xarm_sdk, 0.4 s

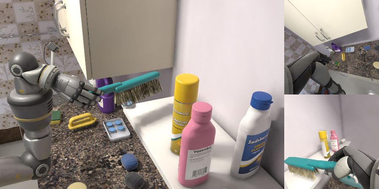R 452 -475 1471, 64 -48 -60, -50 -85 16, 16, tips 13 25 104, 19 54 106, 3 54 105, -11 47 102, -23 50 91. L 431 -20 1550, 0 0 -100, -100 0 0, 81, tips 13 10 103, 18 -89 104, 3 -89 105, -11 -90 102, -24 -88 86. Camera -138 -871 1877, 79 35 -50, 41 -91 1
right.set_servo_cartesian([451.7, -475.0, 1471.2, 165.1, -51.8, -18.5])
right.set_gripper_position(171)
right.move_thumb(13.4, 25.3, 104.2)
right.move_index(18.7, 53.7, 105.5)
right.move_middle(2.8, 54.5, 105.0)
right.move_ring(-10.7, 47.2, 101.5)
right.move_little(-22.7, 50.3, 91.5)
left.set_servo_cartesian([431.3, -20.2, 1549.9, -180.0, 0.0, -89.9])
left.set_gripper_position(850)
left.move_thumb(12.6, 10.3, 103.3)
left.move_index(17.8, -89.0, 104.3)
left.move_middle(3.3, -89.5, 105.3)
left.move_ring(-10.6, -90.1, 102.1)
left.move_little(-23.6, -87.9, 85.7)

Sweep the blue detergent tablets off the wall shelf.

right.set_servo_cartesian([451.1, -472.4, 1467.4, 165.1, -51.9, -19.0])
right.set_gripper_position(13)
right.move_thumb(16.4, 51.3, 93.2)
right.move_index(17.2, 39.4, 99.9)
right.move_middle(3.5, 46.7, 102.1)
right.move_ring(-10.3, 46.7, 100.7)
right.move_little(-23.3, 50.0, 91.4)
left.set_servo_cartesian([431.1, -19.9, 1549.8, -180.0, 0.0, -90.0])
